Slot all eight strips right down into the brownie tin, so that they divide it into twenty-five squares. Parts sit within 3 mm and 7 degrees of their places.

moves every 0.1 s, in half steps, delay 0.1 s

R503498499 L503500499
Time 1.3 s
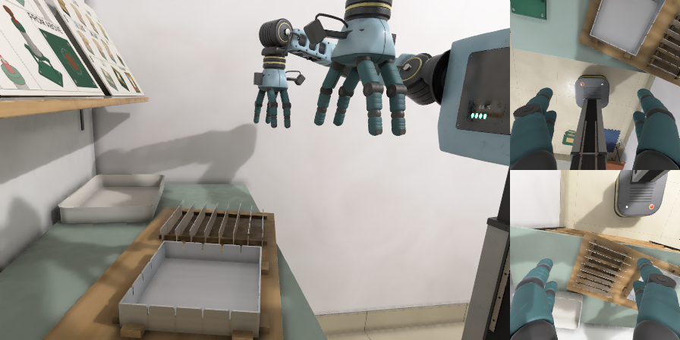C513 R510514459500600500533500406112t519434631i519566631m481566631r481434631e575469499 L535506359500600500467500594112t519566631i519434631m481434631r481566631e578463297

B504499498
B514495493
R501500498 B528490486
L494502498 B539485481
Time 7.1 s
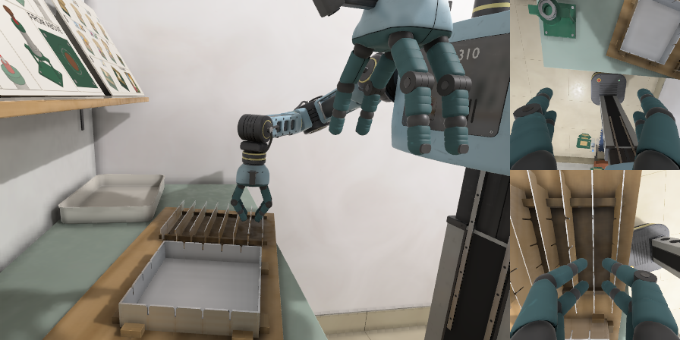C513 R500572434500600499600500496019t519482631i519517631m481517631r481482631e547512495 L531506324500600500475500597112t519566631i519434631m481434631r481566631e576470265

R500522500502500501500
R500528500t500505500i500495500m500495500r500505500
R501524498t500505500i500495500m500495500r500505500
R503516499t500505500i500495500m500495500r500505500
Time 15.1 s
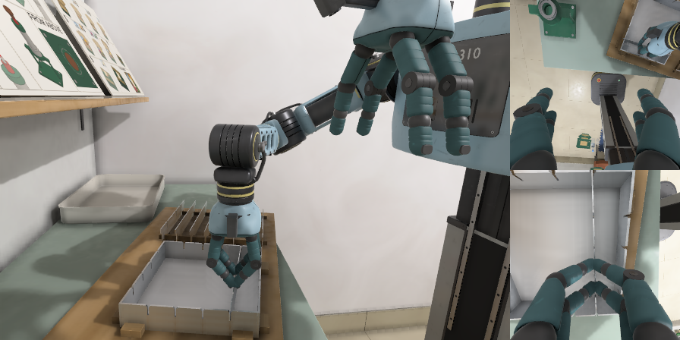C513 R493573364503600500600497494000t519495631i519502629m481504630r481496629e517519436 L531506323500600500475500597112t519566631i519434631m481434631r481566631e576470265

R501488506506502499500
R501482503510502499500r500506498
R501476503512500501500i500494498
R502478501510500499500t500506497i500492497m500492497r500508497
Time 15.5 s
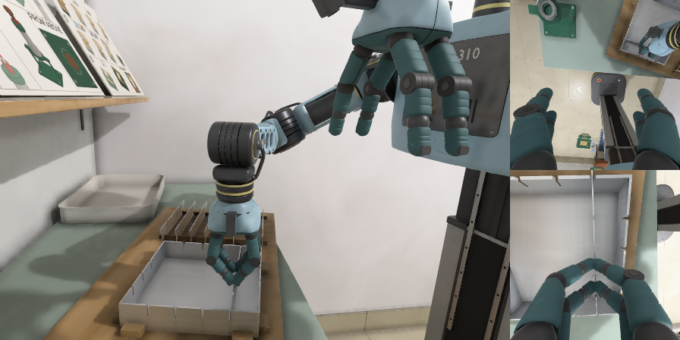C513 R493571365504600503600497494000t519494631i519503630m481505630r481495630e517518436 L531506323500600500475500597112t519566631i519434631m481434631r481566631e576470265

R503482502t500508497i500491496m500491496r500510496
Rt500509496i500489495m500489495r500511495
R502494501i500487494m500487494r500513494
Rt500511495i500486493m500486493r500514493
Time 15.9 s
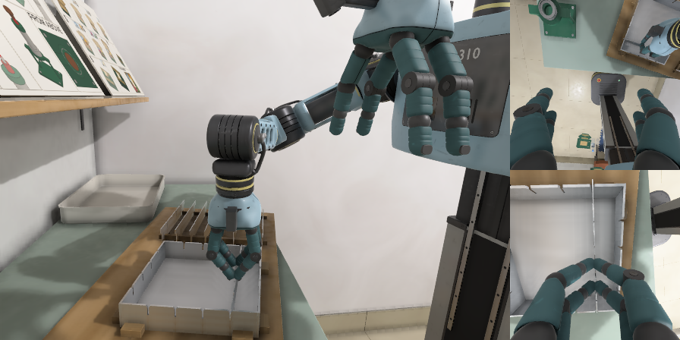C513 R493569365504600507600497494000t519493632i519504630m481506631r481494631e516517434 L531506323500600500475500597112t519566631i519434631m481434631r481566631e576470265

Rt500510495i500487494m500487493r500513493
Rt500504498i500496498m500496498r500504498
Rt500503498i500497498m500497498r500503498
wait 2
R501498520t500503498
R499498540499500502500t500500499i500500499m500499499r500500499
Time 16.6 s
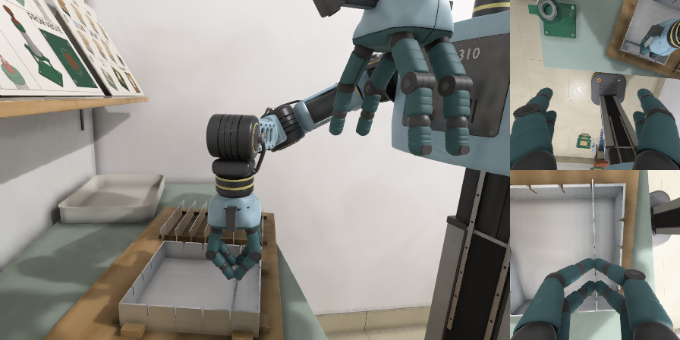C513 R493569365504600507600497494000t519492631i519505630m481507631r481494631e516517433 L531506323500600500475500597112t519566631i519434631m481434631r481566631e576470265

R499498569t500494500i500508501m500506500r500493500
R498498593496498502500t500489500i500514501m500512500r500488500
R497496616t500490500i500514501m500512501r500489501
R497496633496498502500i500509500m500508500
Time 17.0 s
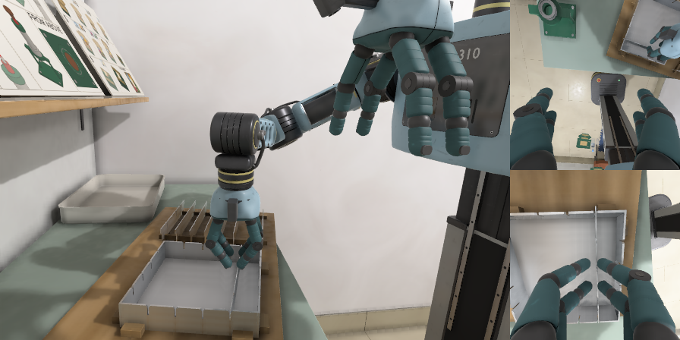C513 R493569375503600506600498494013t519484631i519513631m481514631r481486631e516517442 L531506323500600500475500597112t519566631i519434631m481434631r481566631e576470265

R496496642t500498500i500504500m500503500
R497496648497500501500i500501500r500499500
R497496648497498501500
R497496648497498501500t500501500i500499500
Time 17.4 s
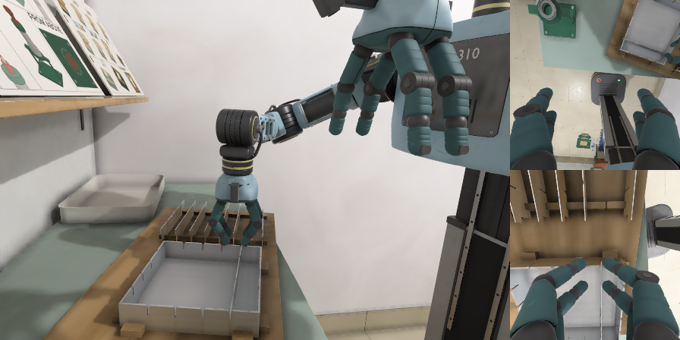C513 R492568396502600503600499495022t519481631i519519631m481519631r481481631e520516462 L531506324500600500475500597112t519566631i519434631m481434631r481566631e576470265

R497496648496498502500m500499500
R497496645
R498496636
R498498621499500502500
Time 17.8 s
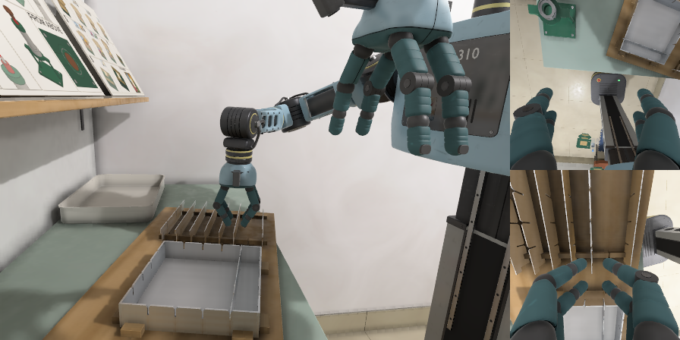C513 R491568418500600501600500496021t519482631i519518631m481518631r481482631e528510482 L531506324500600500475500597112t519566631i519434631m481434631r481566631e576470265

R499510598499500502500
R499520574
R500524546
R500522524500500500500
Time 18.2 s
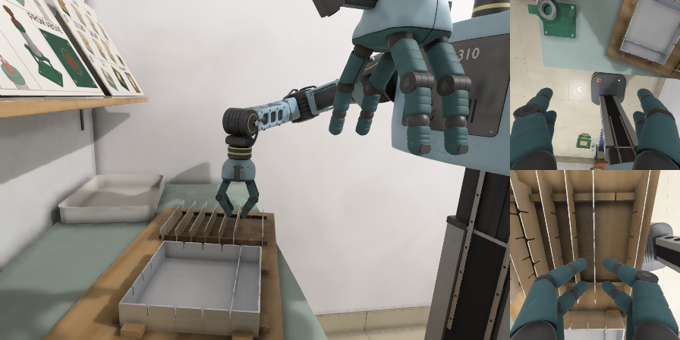C513 R491569432500600500600500496020t519482631i519518631m481518631r481482631e537504492 L531506324500600500475500597112t519566631i519434631m481434631r481566631e576470265

hold
hold
hold
hold
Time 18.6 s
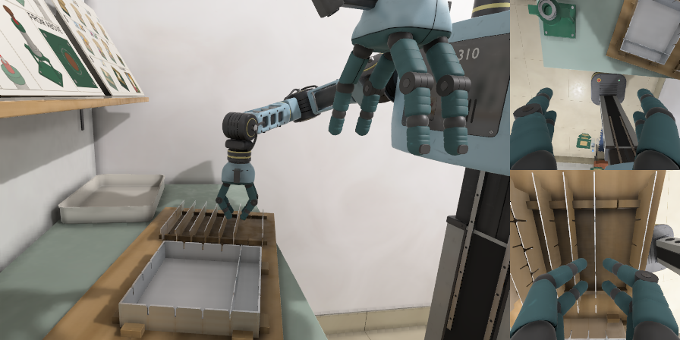C513 R491572435500600500600500496020t519482631i519518631m481518631r481482631e538503494 L531506324500600500475500597112t519566631i519434631m481434631r481566631e576470265

R503500499
hold
hold
hold
hold
R502498497
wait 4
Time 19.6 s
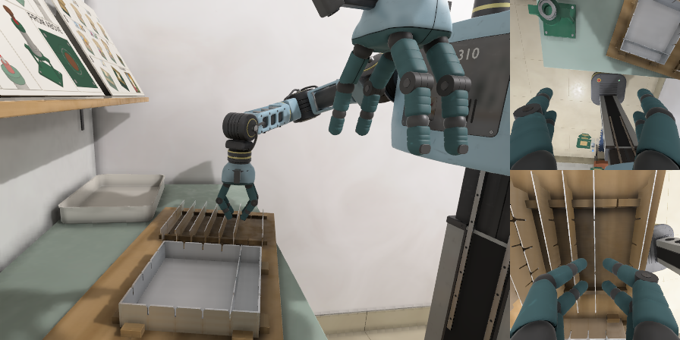C513 R491572435500600500600500496020t519482631i519518631m481518631r481482631e538503494 L531506324500600500475500597112t519566631i519434631m481434631r481566631e576470265

R503514499t500505500i500496500m500496500r500505500
R503526499
R503532499500498500500t500505500i500496500m500495500r500505500
R501528498t500505500i500496500m500495500r500505500
R501518498t500505500i500496500m500496500r500505500
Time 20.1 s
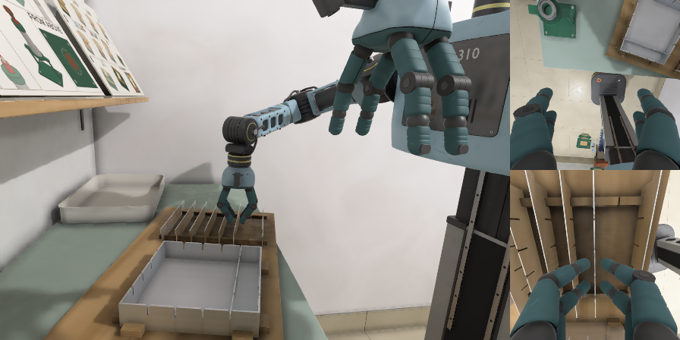C513 R491575435500600500600500496012t519486631i519515631m481514631r481486631e538504493 L531506324500600500475500597112t519566631i519434631m481434631r481566631e576470265

Rt500505500i500496500m500495500r500505500
Rt500505500i500496500m500495500r500505500
R502500501t500505500i500496500m500495500r500505500
Ri500496500m500495500r500505500
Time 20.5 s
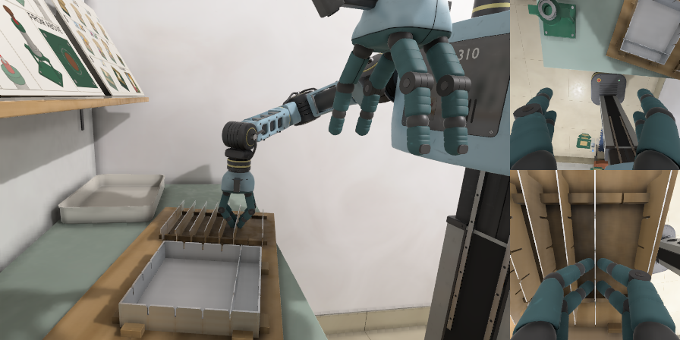C513 R491577434500600500600500497002t519492631i519510631m481509631r481491631e538505493 L531506324500600500475500597112t519566631i519434631m481434631r481566631e576470265

Rt500499500i500495500m500501500r500501500
Rt500505498i500494498m500493497r500507497
R502498501t500514493i500482490m500480489r500519489
R503488499t500521488i500472481m500470480r500530480
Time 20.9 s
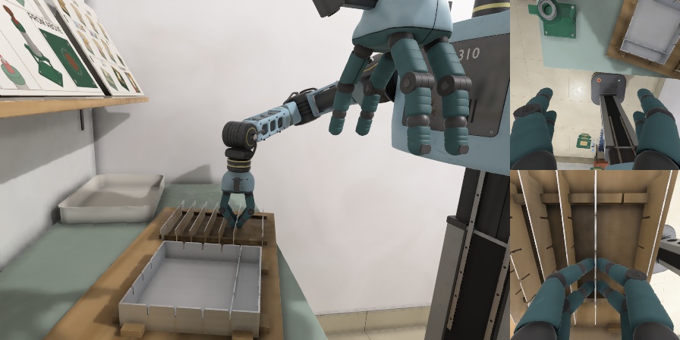C513 R491577435500600500600500497000t519493631i519508632m481508631r481493632e538505493 L531506324500600500475500597112t519566631i519434631m481434631r481566631e576470265

R503474499t500522486i500469478m500468477r500532477
R503450499i500470479r500531478
R502432497t500521487
R499428483m500469478
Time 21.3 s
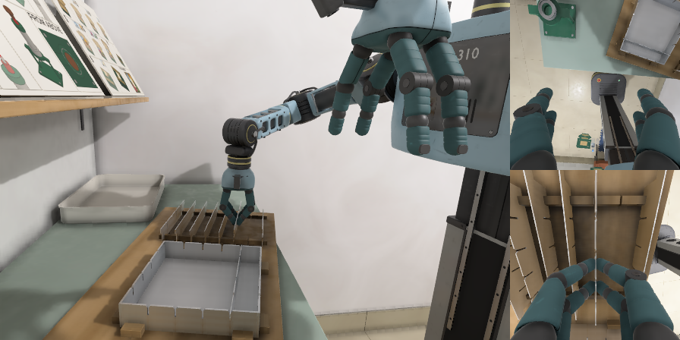C513 R491575435500600500600500497000t519496630i519506631m481506631r481495631e538504493 L531506324500600500475500597112t519566631i519434631m481434631r481566631e576470265

R498436463
R494456433503500499500
R494476409
R490488385
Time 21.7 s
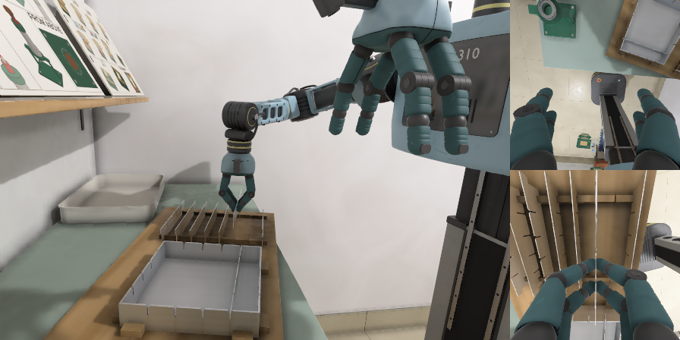C513 R490564430500600500600500496000t519496630i519507631m481506631r481495631e536504492 L531506324500600500475500597112t519566631i519434631m481434631r481566631e576470265

R489494370504500501500
R488496360
R488498357504500501500
R489498355
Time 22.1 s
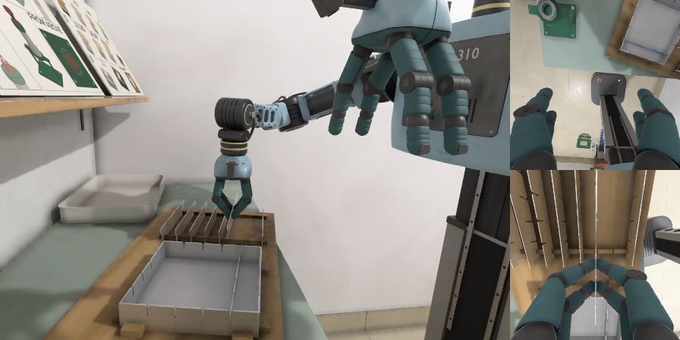C513 R488563415500600502600500496000t519496630i519507631m481506631r481495631e525511477 L531506324500600500475500597112t519566631i519434631m481434631r481566631e576470265

R489498355504500501500
R490498356
R489496358503500502500
R490496368
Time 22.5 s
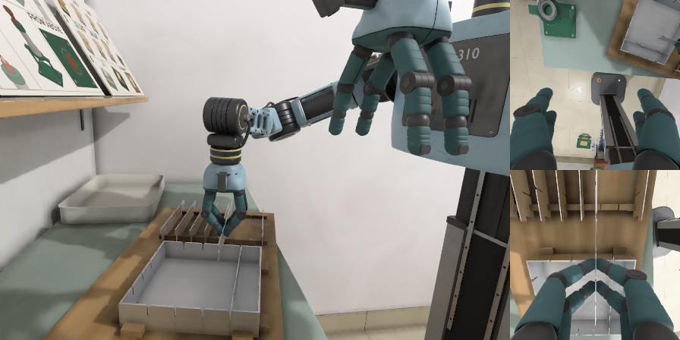C513 R486563390501600505600499496000t519496630i519507631m481506631r481495631e517514457 L531506324500600500475500597112t519566631i519434631m481434631r481566631e576470265

R491498381503500502500
R493500403
R496502427
R497506457
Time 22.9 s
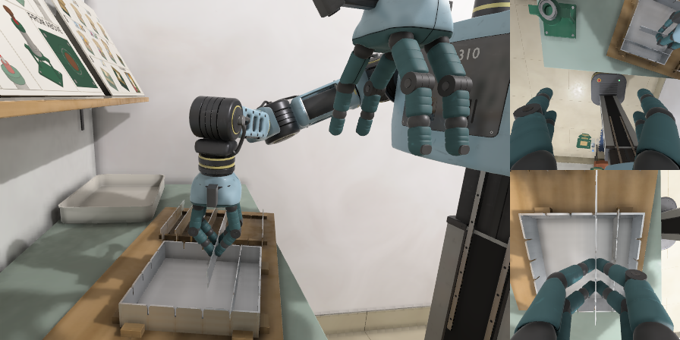C513 R484563370501600507600500496000t519496630i519507631m481506631r481495631e514513437 L531506323500600500475500597112t519566631i519434631m481434631r481566631e576470265

R500508478
hold
R500504500
hold
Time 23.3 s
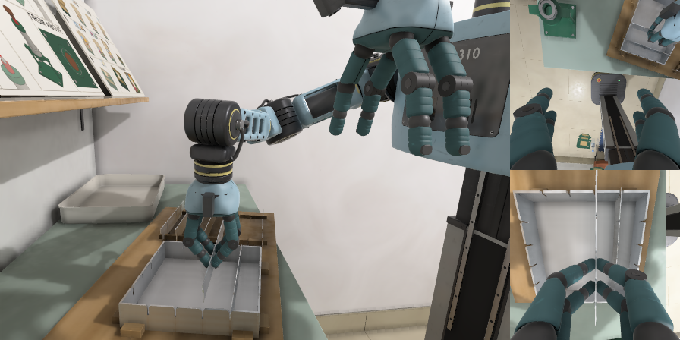C513 R484564365500600507600500497000t519496630i519507631m481506631r481495631e514512431 L531506323500600500475500597112t519566631i519434631m481434631r481566631e576470265

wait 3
Rt500520488i500470478
R502498504
hold
hold
R502500504
hold
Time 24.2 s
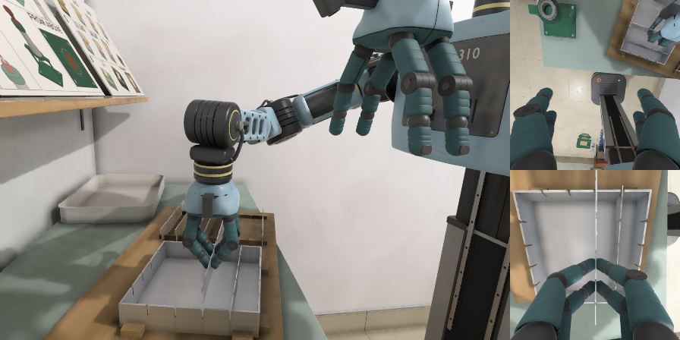C513 R483564365500600507600500496000t519496630i519506630m481506631r481495631e514513431 L531506323500600500475500597112t519566631i519434631m481434631r481566631e576470265

hold
R501500503
R501504503501500496500
R502510501499498494500
R502512501
R502514501
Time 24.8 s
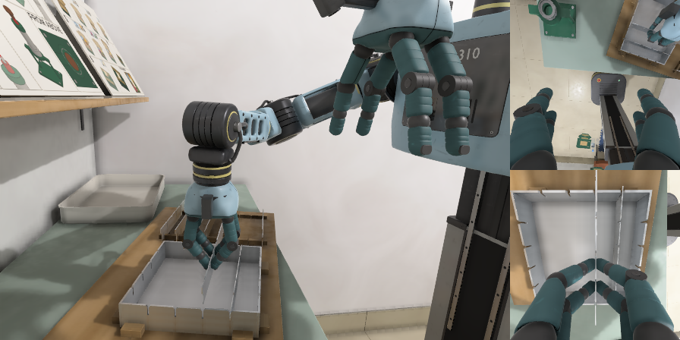C513 R483565365501600507600499496000t519496630i519506630m481506631r481495631e514513431 L531506323500600500475500597112t519566631i519434631m481434631r481566631e576470265

R501514503
R501516503
R502516501
R503514502
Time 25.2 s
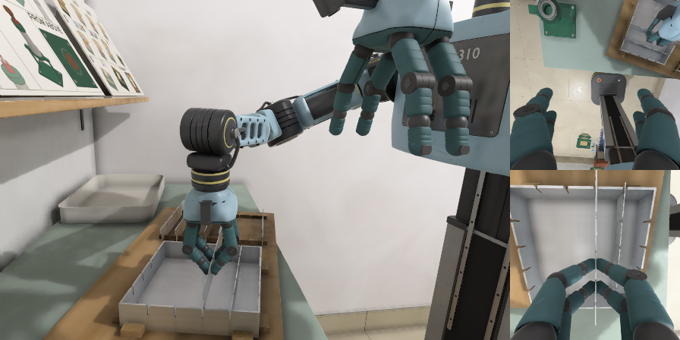C513 R483568365503600507600498497000t519496630i519506630m481506631r481495631e515514431 L531506323500600500475500597112t519566631i519434631m481434631r481566631e576470265

R503514502
R502512501
R501510498
R502508497
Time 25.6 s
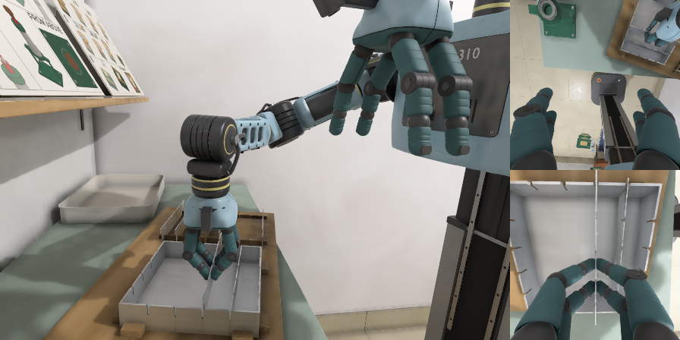C513 R483570365502600507600498497000t519496630i519506630m481506631r481495631e515514431 L531506323500600500475500597112t519566631i519434631m481434631r481566631e576470265

R502508497
R503508499496500499500
R502510501493500500500
R501510506490500501500
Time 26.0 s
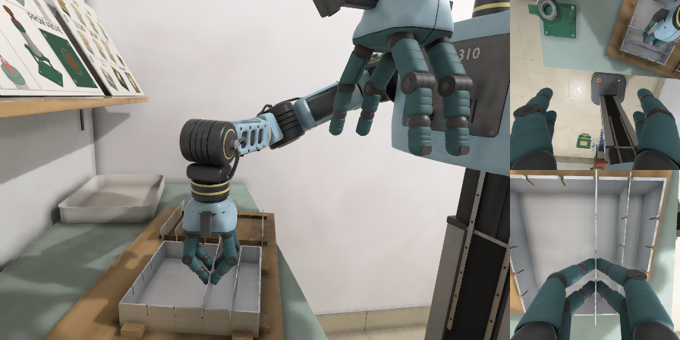C513 R483572364503600506600498497000t519496630i519506630m481506631r481495631e515515430 L531506323500600500475500597112t519566631i519434631m481434631r481566631e576470265

R503512507490500501500
R502512508492500502500
R503514507493500500500
R502514504
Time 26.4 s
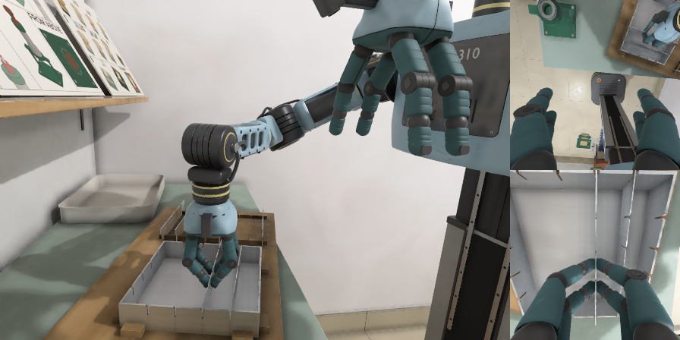C513 R483573365502600501600498497000t519496630i519506630m481506631r481495631e516516433 L531506323500600500475500597112t519566631i519434631m481434631r481566631e576470265

R501514503
R501512503
R501512503
hold
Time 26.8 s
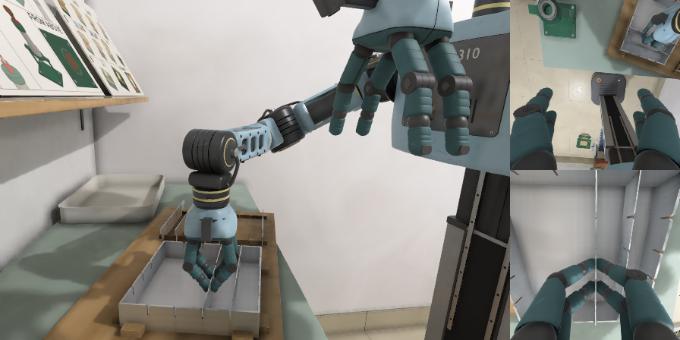C513 R483576365503600500600497497000t519496630i519506630m481506631r481495631e516517434 L531506323500600500475500597112t519566631i519434631m481434631r481566631e576470265

hold
hold
Rt500515492i500476485m500475485r500524485
R503498502t500505498i500491496m500491496r500509496
R503492502t500499500i500501500m500501500r500499500
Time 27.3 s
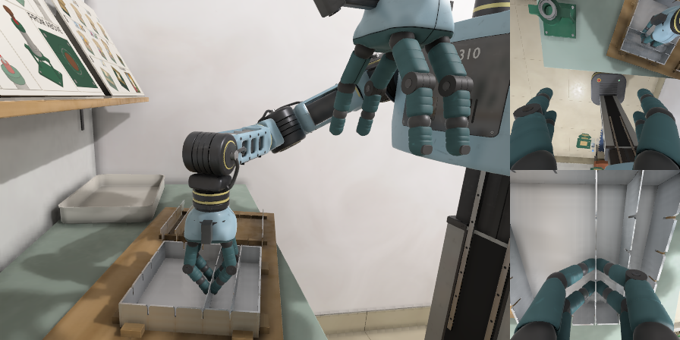C513 R483577365503600500600497497000t519496630i519507630m481506631r481495631e516518434 L531506323500600500475500597112t519566631i519434631m481434631r481566631e576470265

R502482504t500497500i500503500m500503500r500497500
R501464503t500495500i500505500m500505500r500495500
R501448506t500488500i500511500m500511500r500488500
R498448518i500509500m500509500
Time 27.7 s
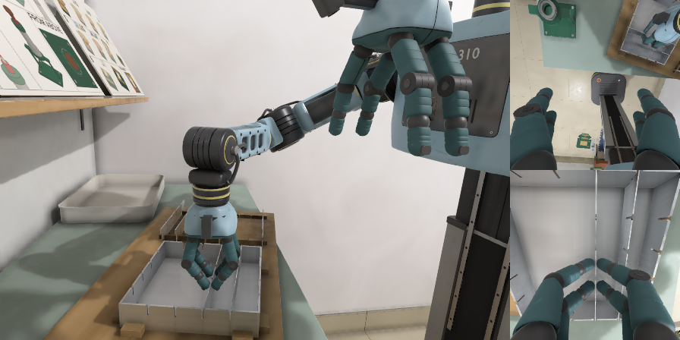C513 R483574365502600499600497497004t519491631i519511631m481511631r481491631e516517434 L531506323500600500475500597112t519566631i519434631m481434631r481566631e576470265

R493458539t500493500i500505500m500506500r500493500
R484474567t500498500m500502500
R478486594
R471494618502502501500
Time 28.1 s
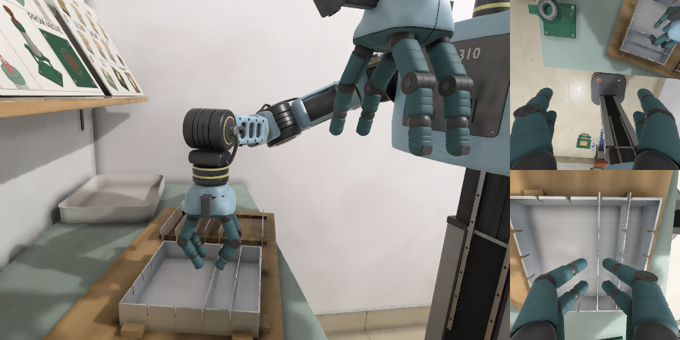C513 R482568369502600499600498497020t519482631i519518631m481518631r481482631e515515439 L531506323500600500475500597112t519566631i519434631m481434631r481566631e576470265

R469498633
R466500644
R465500645502500501500
R464500647501500503500
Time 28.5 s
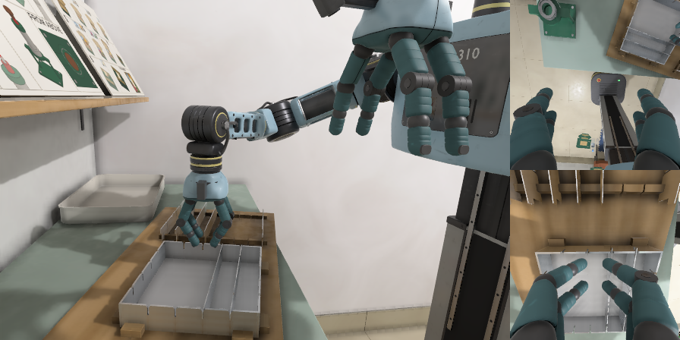C513 R477567388502600500600498497020t519482631i519518631m481518631r481482631e516514454 L531506324500600500475500597112t519566631i519434631m481434631r481566631e576470265

R464498647
R466498648
R465498645
R468500637
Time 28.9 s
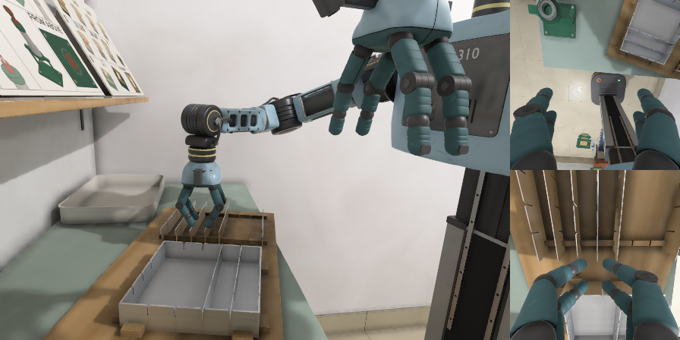C513 R471567413501600499600499497020t519482631i519518631m481518631r481482631e521511470 L531506324500600500475500597112t519566631i519434631m481434631r481566631e576470265

R471500623502502501500
R476510600
R483522575
R490526547
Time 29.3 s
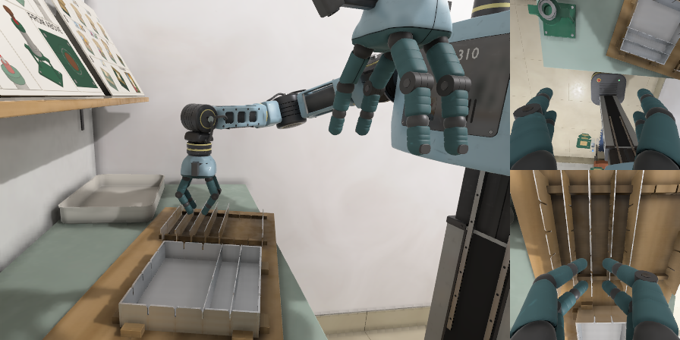C513 R466568432500600500600500496020t519482631i519518631m481518631r481482631e525508479 L531506324500600500475500597112t519566631i519434631m481434631r481566631e576470265

R496522524
hold
R502506504
hold
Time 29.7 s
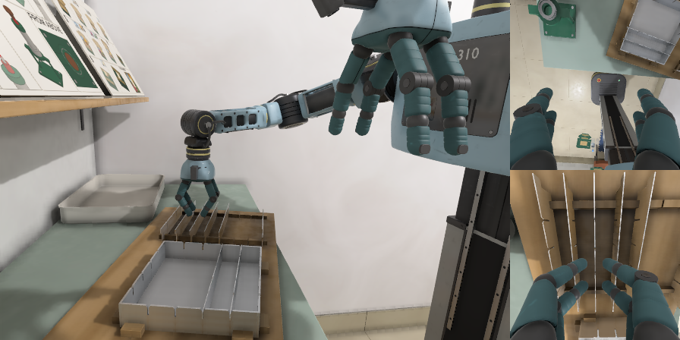C513 R465571436500600500600500496020t519482631i519518631m481518631r481482631e527508481 L531506324500600500475500597112t519566631i519434631m481434631r481566631e576470265

R503500499
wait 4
R502498497
hold
hold
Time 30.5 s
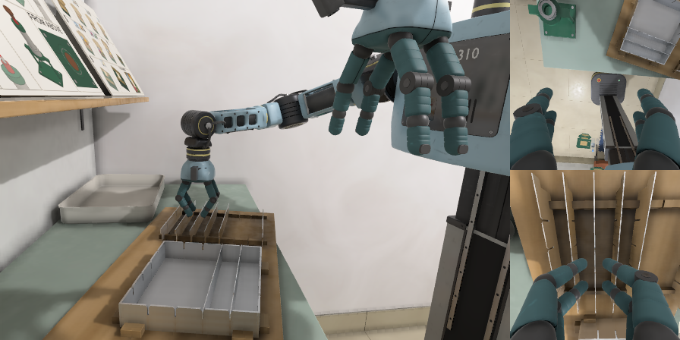C513 R465572436500600500600500496020t519482631i519518631m481518631r481482631e527508481 L531506324500600500475500597112t519566631i519434631m481434631r481566631e576470265

hold
hold
R503514499t500504500i500496500m500495500r500505500
R501526498
R503532499t500504500i500496500m500495500r500505500
